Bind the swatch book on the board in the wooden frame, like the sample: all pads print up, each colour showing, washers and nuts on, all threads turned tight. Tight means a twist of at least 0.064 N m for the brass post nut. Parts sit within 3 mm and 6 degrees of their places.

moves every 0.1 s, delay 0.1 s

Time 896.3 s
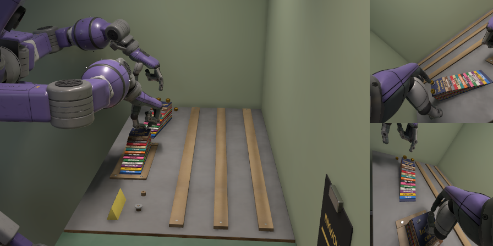C520 R470625566498600503581500559005t518532607i518560608m507545565r490542557e438575475 L466610631500600500400500506048t515497624i515410626m506456574r490460566e372573659

R500504500
hold
hold
hold
Rt500502499i501497499
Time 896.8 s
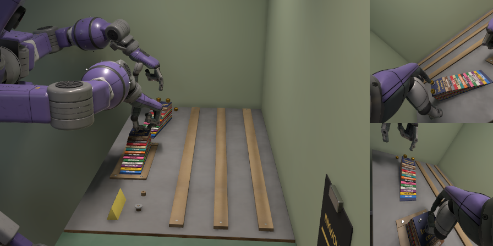C520 R470626566498600503581500559005t518532607i518560608m507545565r490542557e438575475 L466610631500600500400500506048t515497624i515410626m506456574r490460566e372573659

R500499500t499500500i500499500
R500497500t500499500i500501500
R500495500t500498500i499502500
R500492500t500497500i499503500
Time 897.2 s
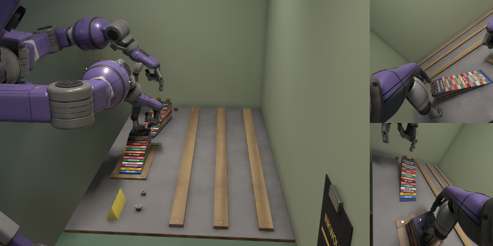C520 R470625566498600503581500559006t517532607i518560609m507545565r490542557e438575475 L466610631500600500400500506048t515497624i515410626m506456574r490460566e372573659

R500487499t500493500i499509499m500499504r500499504
R500478496m500499507r500499505
R500472490t500496499m500499507r500499506e498482492
R501479473500501500500m500500505r500500505e495486476
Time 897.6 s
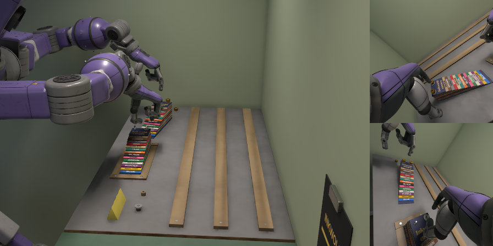C520 R470618565498600503581500559016t517525607i517568608m507544570r490541561e438572474 L466610631500600500400500506048t515497624i515410626m506456574r490460566e372573659

R502491456500502500500r500500504e491494460
R502499447500503500500m500500502
R502500445500503500500
R501500447500503501500
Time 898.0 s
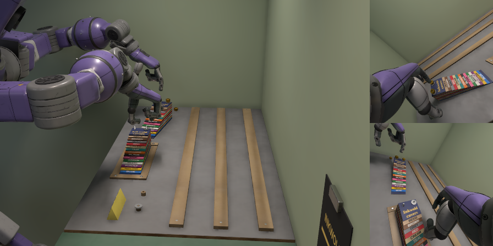C520 R470614547499600503583499556017t517524606i517569607m507544574r490541566e435569460 L466610631500600500400500506048t515497624i515410626m506456574r490460566e372573659

R501500447500504501500
R501501447499504500500
R502501447499504500500
R502500446500504501500
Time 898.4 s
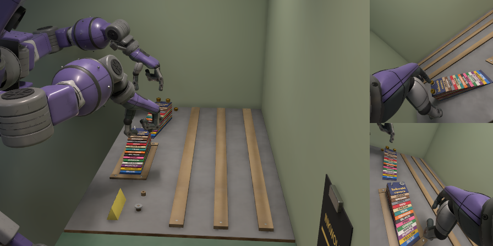C520 R471614524499600503586500551017t517524606i517569607m507544574r490541566e426570441 L466610631500600500400500506048t515497624i515410626m506456574r490460566e372573659

R502501447500504501500e469501465
R502505447500504500500e467501467
R501509448500504500500
R501515451499503500500
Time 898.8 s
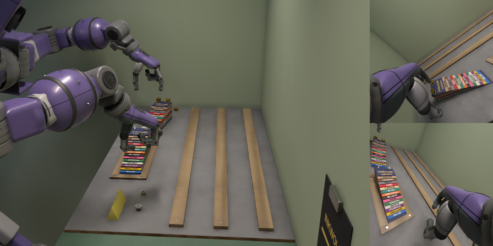C520 R472616501499600504589499546017t517524606i517569607m507544574r490541566e412571426 L466610631500600500400500506048t515497624i515410626m506456574r490460566e372573659

R502521452499502500500
R502526456
R501530461
R501532472
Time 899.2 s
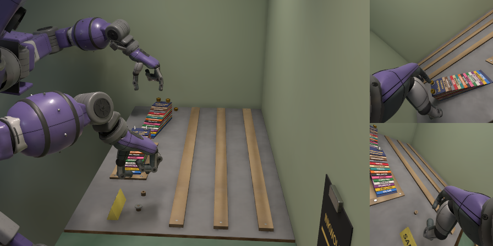C520 R472623484499600504590500544017t517524606i517569607m507544574r490541566e400576416 L466610631500600500400500506048t515497624i515410626m506456574r490460566e372574658

R500531484
R500523494
R500515498e501501501
R500506500
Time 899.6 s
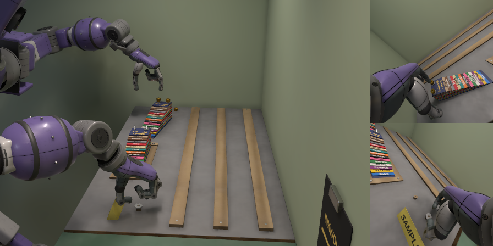C520 R472636476498600503590500544017t517524606i517569607m507544574r490541566e395580414 L466610631500600500400500506048t515497624i515410626m506456574r490460566e372574658

hold
hold
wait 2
R501503501
R501505501
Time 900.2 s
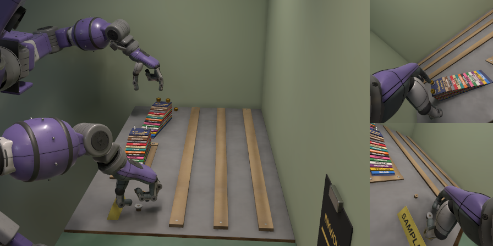C520 R472637476499600503590500544017t517524606i517569607m507544574r490541566e395580414 L466610631500600500400500506048t515497624i515410626m506456574r490460566e372573659

R500506501
R500505500
R500504500
hold
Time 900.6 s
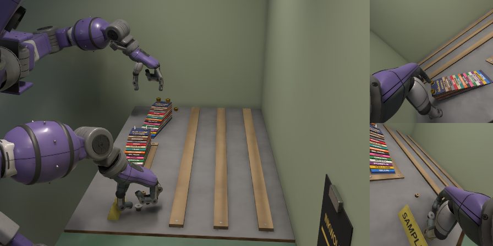C520 R472639476499600503590500544017t517524606i517569607m507544574r490541566e396581414 L466610631500600500400500506048t515497624i515410626m506456574r490460566e372573658

hold
hold
Rt500505500i500495500
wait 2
Ri500495500
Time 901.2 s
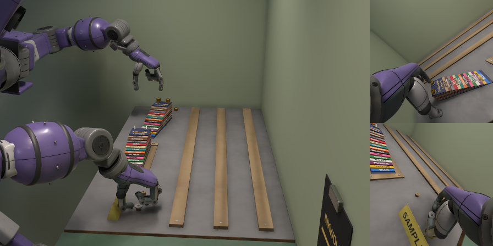C520 R472640476499600503590500544014t517526606i517567608m507544574r490541566e396581414 L466610631500600500400500506048t515497624i515410626m506456574r490460566e372573659

Rt500501500i500495500
Rt500502500
Rt500503500i500495500
Rt500504500i500495500
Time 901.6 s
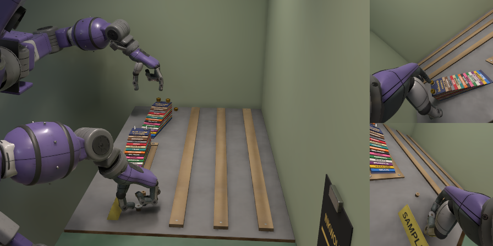C520 R472640476499600503590500544008t517530606i518561608m507544574r490541566e396581414 L466610631500600500400500506048t515497624i515410626m506456574r490460566e372573659

Rt500502500i500498500
Ri500499499
Rt501503498i501497498m500500497r500500497
Ri501497498
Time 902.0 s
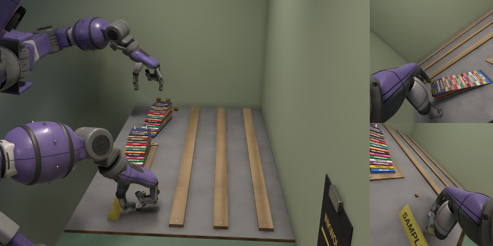C520 R472640476499600503590500544005t517531607i518559608m507544574r490541566e396581414 L466610631500600500400500506048t515497624i515410626m506456574r490460566e372573659

R500499500t501504498i501495498m500500497
R500497500m500500497r500500497
R500492500m500500497
R500487500m500500497r500500497
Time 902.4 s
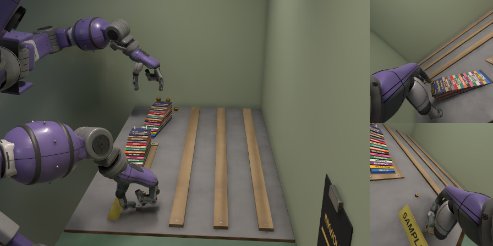C520 R472639476499600503590500544004t518532607i518559608m507544570r490541563e395581414 L466610631500600500400500506048t515497624i515410626m506456574r490460566e372573659

R500478503m500500497r500501497
R499466509
R498459520t500504498m500500497r500501498
R496460532500499501500
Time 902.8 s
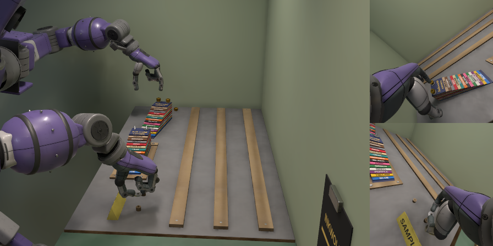C520 R472630477499600503590500544004t518532607i518559608m507544567r490541559e396578414 L466610631500600500400500506048t515497624i515410626m506456574r490460566e372573659

R495466543500498501500
R494476550500497500500e529486519
R493486554500496500500e531489522
R493494556500496500500e533494526
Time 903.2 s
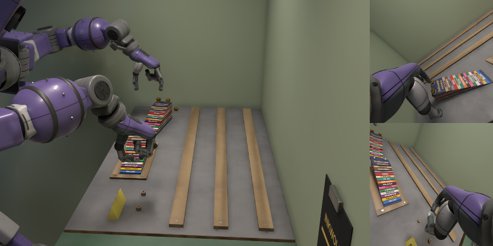C520 R470617491498600503589500546004t518532607i518559608m507544565r490542558e405572420 L466610631500600500400500506048t515497624i515410626m506456574r490460566e372573659

R493499557500496500500e534495531
R493500556501496500500
R493501557501496500500
R493501556500496500500
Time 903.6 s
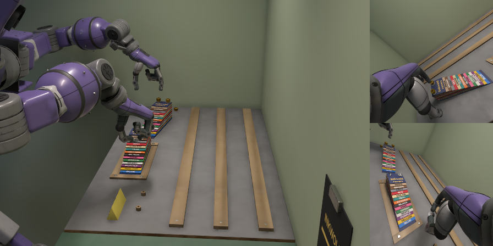C520 R467614518498600503586500551004t518532607i518559608m507544565r490542558e419570433 L466610631500600500400500506048t515497624i515410626m506456574r490460566e372572659

R493499557500496500500
R493500557501496500500
R493501557501496500500e521495547
R493502555500497500500e518497550
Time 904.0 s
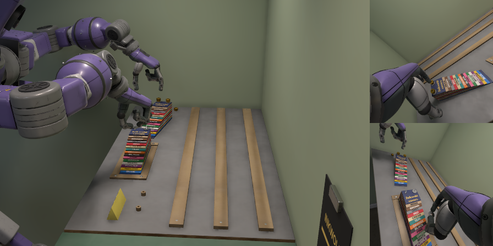C520 R464614542497600503583500556004t518532607i518559608m507544565r490542558e431569452 L466610631500600500400500506048t515497624i515410626m506456574r490460566e372572659

R494506549e513500545
R495512541501499499500
R497515528
R498515514
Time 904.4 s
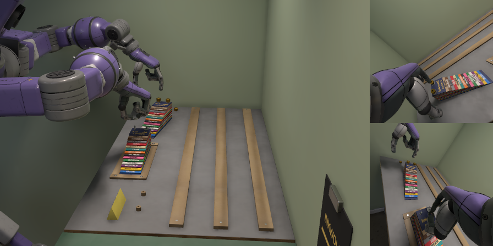C520 R462617563498600503581500559004t518532607i518559608m507544565r490542558e437569471 L466610631500600500400500506048t515497624i515410626m506456574r490460566e372572659

R499509505
R499505501500500500500
hold
hold
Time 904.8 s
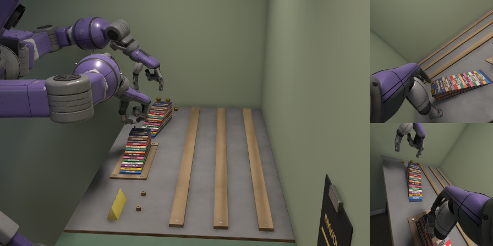C520 R461621567498600503581500559004t518532607i518559608m507544565r490542558e438572475 L466610631500600500400500506048t515497624i515410626m506456574r490460566e372572659

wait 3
R500501500
R501503499
R501505499
R500506499
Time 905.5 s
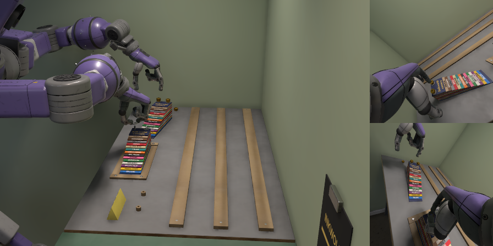C520 R461622567498600503581500559004t518532607i518559608m507544565r490542558e438572475 L466610631500600500400500506048t515497624i515410626m506456574r490460566e372572659

R500506500
R500505500
hold
hold
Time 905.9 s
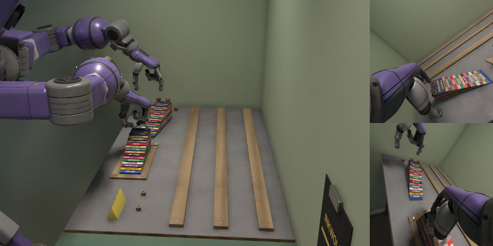C520 R461624567498600503581500559004t518532607i518559608m507544565r490542558e438573474 L466610631500600500400500506048t515497624i515410626m506456574r490460566e372572659

hold
R499503500
R499505500
R499504500
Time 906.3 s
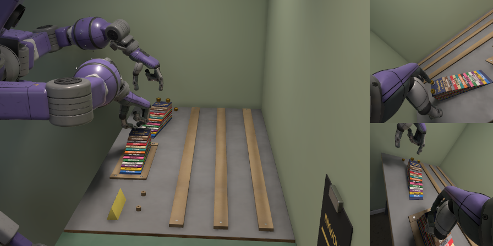C520 R461625566498600503581500559004t518532607i518559608m507544565r490542558e438573474 L466610631500600500400500506048t515497624i515410626m506456574r490460566e372572659

hold
R500500500
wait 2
Lt500502500i501497500m500500504
Lt500507500i504492500m499497521
Lt500512500i506487500m499474543
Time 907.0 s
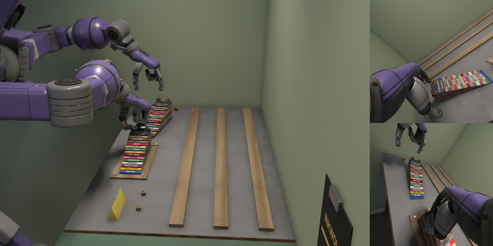C520 R461626566498600503581500559004t518532607i518559608m507544565r490542558e438574474 L466610631500600500400500506049t515497624i515410626m506456575r490460566e372572659

Lt501513499i506491500m500449545
Rt499504497m500501500r500501499 Li505492499m501446529
Lm501460509
Lt500502499m501481500
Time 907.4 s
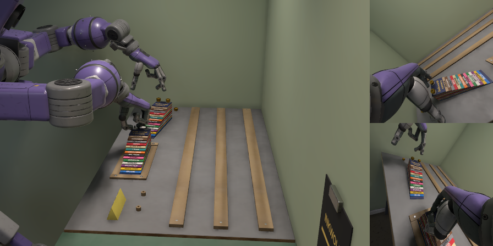C520 R461626566498600503581500559004t518532607i518559608m507544565r490542558e438574474 L466610631500600500400500506090t515510624i522397625m506413625r490460566e372572659

hold
Rt500503498i501496498 Lt500498501i501503501m500503500
Rt500501499i500499499 Lt500493502i501508501m500510500
R500499500t500499500i500501500 Lt500487501i500511500m500512500
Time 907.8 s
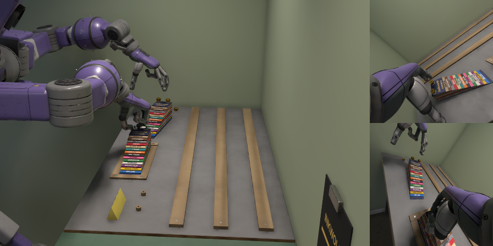C520 R461626566498600503581500559005t517532607i518560609m507545565r490543557e438574474 L466610631500600500400500506096t515512623i523396625m506395625r490460566e372572659

R500498500t500498500 Lt500486501m500511500
R500496500t500497500i500502500 Lt500489500i500504498m500512500
R500491500t500494501i499507499m500499503r500499503 Lt499490500i500506499m500512500
R500486499t500494500i499508499m500499506r500499505 Lt500489500i500511500m500512500
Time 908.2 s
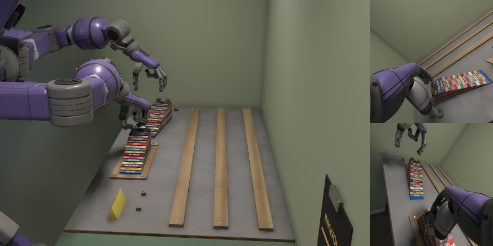C520 R461625566498600503581500559007t517531607i518561609m507545565r490543557e438574474 L466610631500600500400500506073t515497625i523408625m506410625r490460566e372572659

R499478491500501500500t500496500m500500506r500499505 Lt500489500i500512500m500512500
R498473482500502500500m499500506r500499505 Lt500490500i500512500m500512500
R496479466500505500500r500499504 Lt500491500i500512500m500511500
R494491453499506500500m500500503r500499503 L500500500t500491500i500512500m500505500
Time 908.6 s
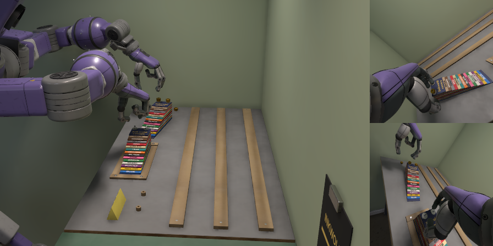C520 R460617563498600503582500558016t517525607i517568608m507544571r490541562e437569471 L466610631500600500400500506046t515485625i524421625m506425625r490460566e372572659

R493499447499507500500r500499502 L501500502500496500500t500500499i500501500
R494500445499507500500m500500501 L502501504500491500500t500495499i500502500m500505499r500500499
R494501445499508501500 L502501505500486500500t500497500i500502500m500502500r500500501
R493501447499507501500 L501502505500482500500
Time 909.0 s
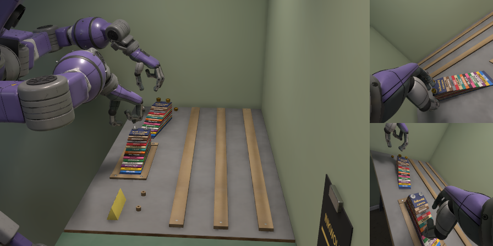C520 R458614541499600503587499549016t517525607i517569608m506544574r490540566e431568452 L466610632500600500400500500034t515479624i524428626m506431625r490460566e372572658

R493501447499507500500 L502502508500480500500t500501500i500501500r500500501
R493500446499507500500e466500456 L503503511500479500500t500495499i500503499m500502499r500500499
R494500447499507501500e463498459 L504504513500479500500t500498500i500501500m500499500r500500499
R494500447499507501500 L504505514501479500500m500499500
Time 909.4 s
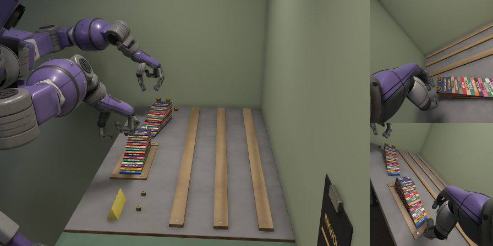C520 R455614518499600502592500540016t517525607i517569608m506544574r490540566e419568432 L467611636500600500404500472028t515476624i524432625m506433625r490460566e374572658

R493500446499507500500 L505506516501480500500
R492500446500507500500 L505507517500480500500
R491500445499508500500 L505509518500479500500
R490499447499508500500 L506510518500479500500
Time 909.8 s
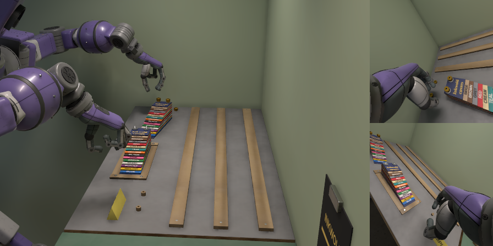C520 R452614496499600502595500530016t517525607i517569608m506544574r490540566e400570417 L469614642500600500417500445026t515474624i524433625m506432625r490460566e379573658

R489498448499507500500 L506511517500480500500
R487498448499507500500 L505511517501480500500
R484499448499507500500 L504513516501479500500
R482498449499507500500 L504514514500480500500
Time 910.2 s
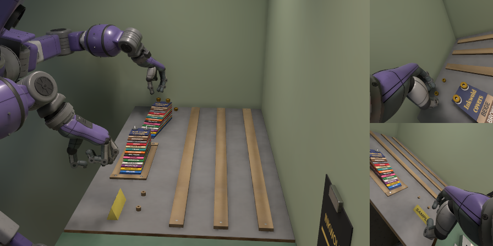C520 R447614473500600501598500519016t517525607i517569608m506544574r490540566e376572408 L472618650500600500437500422026t515474624i524433625m506432625r490460566e384575657

R481497449499508501500 L504515513500484500500
R480497451500508501500 L504516512501489500500
R478497451500507500500e450507505 L503521511501494500500
R476497451499507500500e451510509 L503523509500498500500e503502499
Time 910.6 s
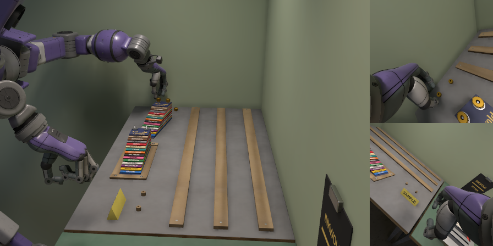C520 R439613451500600501600500508016t517525607i517569608m506544574r490540566e353574406 L473625655500600500458500409026t515474624i524433625m506432625r490460566e390577655

R476496453499507500500 L501519506
R476496453499507500500 L501512503
R479497459499506500500 L500507500
R483497466499505500500e479505509
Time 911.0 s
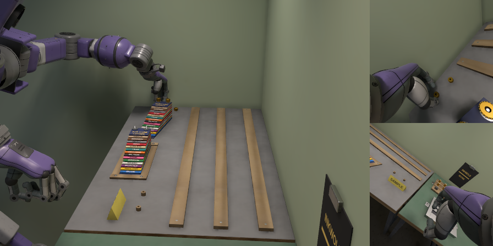C520 R429611431500600501600500498016t517525607i517569608m506544574r490540566e334577411 L474633658500600500459500409026t515474624i524433625m506432625r490460566e390578655

R489498477500504501500e489505505
R493499486
R497500494
R499500499499500500500
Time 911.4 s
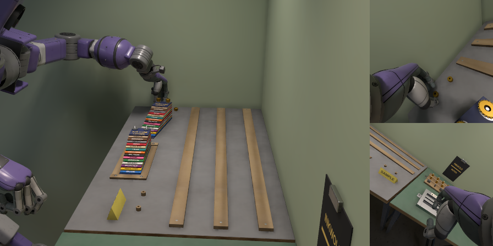C520 R423610420500600501600500493016t517525607i517569608m506544574r490540566e327579414 L474633658500600500459500409026t515474624i524433625m506432625r490460566e390578655

hold
hold
hold
L500505501
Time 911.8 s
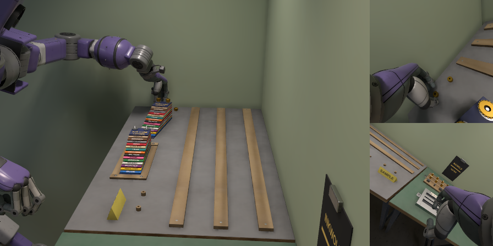C520 R423610420500600500600500493016t517525607i517569608m506544574r490540566e327579414 L474633658500600500459500409026t515474624i524433625m506432625r490460566e390578655

L500509501
L501511501
L501509501
L500505500
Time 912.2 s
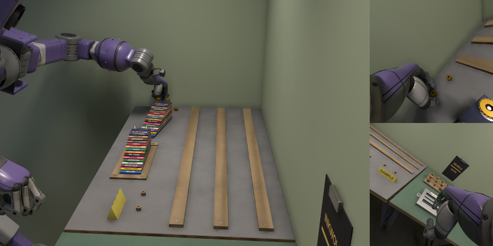C520 R423610420500600500600500493016t517525607i517569608m506544574r490540566e327579414 L474637658500600500459500409026t515474624i524433625m506432625r490460566e391579655

hold
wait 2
Lt500495500i500505500m500505500
hold
Lt500495500i500505500m500505500
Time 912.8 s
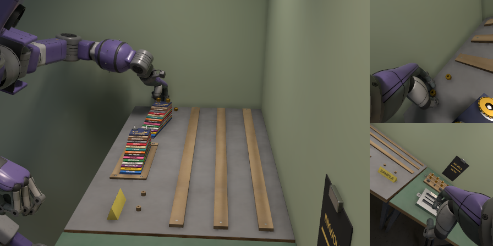C520 R423610420500600500600500493016t517525607i517569608m506544574r490540566e327579414 L474637658500600500459500409024t515473624i524434626m506433625r490460566e391579655

Lt500495500i500506500m500505500
Lt500496500i500505500m500505500
Lt500495500i500506500m500505500
Lt500495500i500506500m500505500
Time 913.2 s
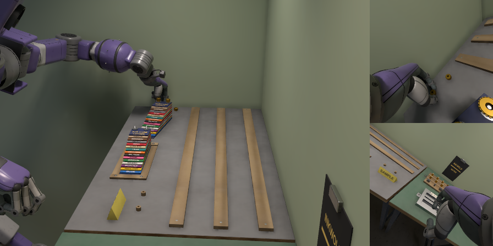C520 R423610420500600500600500493016t517525607i517569608m506544574r490540566e327579414 L474637658500600500459500409011t515467625i524441626m506440625r490460566e391579655

Lt500500499i500501500m500505500
L500501500t500495498i499502499m500502499
Lt501490497i499504498m500503498r500499498
Lt501486496i499506498m500503497r500500497
